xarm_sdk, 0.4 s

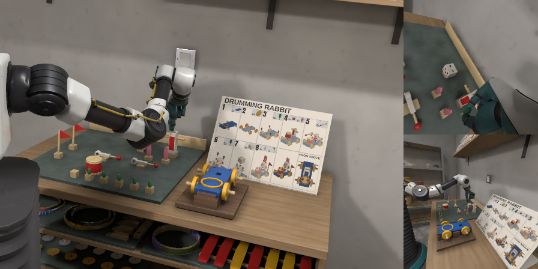R 519 -595 162, -6 -1 -100, 100 0 -6, 2, tips 15 34 124, 16 58 126, 6 44 72, -10 41 64, -22 39 57. Base. Camera -1083 -252 690, 91 -26 -32, -25 -96 9
arm.set_servo_cartesian([518.8, -594.9, 162.4, -176.5, 0.8, 90.0])
arm.set_gripper_position(18)
arm.move_thumb(15.1, 33.8, 124.1)
arm.move_index(15.8, 57.7, 125.6)
arm.move_middle(6.5, 44.0, 71.7)
arm.move_ring(-10.1, 40.6, 63.5)
arm.move_little(-21.7, 38.9, 57.5)
base.move(0.0, 0.0, 0.0)

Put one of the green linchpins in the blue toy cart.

arm.set_servo_cartesian([518.6, -594.5, 162.9, -176.5, 0.8, 90.0])
arm.set_gripper_position(2)
arm.move_thumb(15.2, 36.1, 123.3)
arm.move_index(15.7, 55.0, 124.8)
arm.move_middle(6.4, 43.8, 72.0)
arm.move_ring(-10.1, 40.7, 63.4)
arm.move_little(-21.4, 38.9, 57.4)
base.move(3.5, 12.8, -7.5)
